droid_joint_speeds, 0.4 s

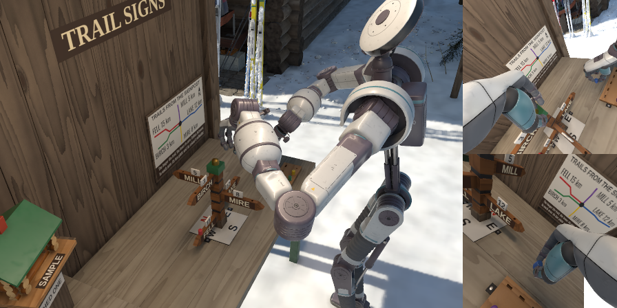R joints 69 42 -89 127 23 -78 78, 515 -20 167, -1 0 -100, 98 21 0, 4, tips 21 40 153, 24 72 155, 9 56 79. L joints 49 71 -28 131 73 -74 21, 530 280 424, 0 0 -100, -87 49 0, 25, tips 21 -35 153, 30 -80 154, 6 -81 154. Torso joints 552. Base. Camera -112 1559 1347, 38 -74 -56, -90 -43 -3

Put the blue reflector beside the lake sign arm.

[0.09, -0.53, 0.12, -0.36, 0.11, -0.35, 0.18, 1.00, 0.000, 0.000, 0.000, 0.000, 0.000, 0.000, 0.000, 0.000, 0.000, 0.00, 0.00, 0.00, 0.00, 0.00, 0.00, 0.00, 0.79, 0.000, 0.000, 0.000, 0.000, 0.000, 0.000, 0.000, 0.000, 0.000, -0.001, 0.000, 0.000, 0.000]
